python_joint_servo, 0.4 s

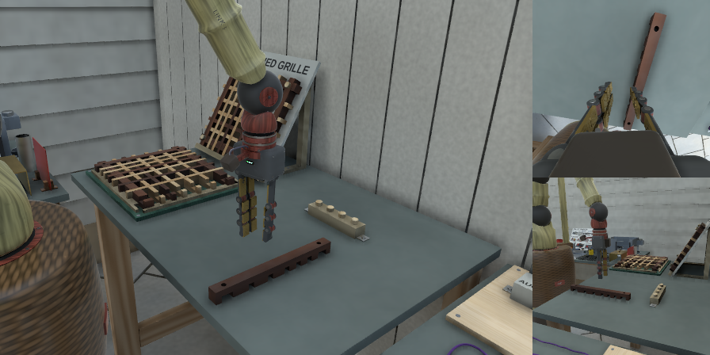R joints -8 10 35 104 1 30 -29, 505 65 940, 0 1 -100, 58 -81 0, 36. Torso joints 274. Base. Camera 277 -703 1386, 28 88 -39, 96 -29 2
arm.servo_j([-0.131, 0.176, 0.612, 1.818, 0.011, 0.528, -0.503])
arm.gripper.move(0.036)
torso.move(0.274)
base.move(0.000, 0.000, 0.000)

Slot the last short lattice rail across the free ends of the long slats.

arm.servo_j([-0.044, 0.230, 0.632, 1.783, -0.011, 0.488, -0.327])
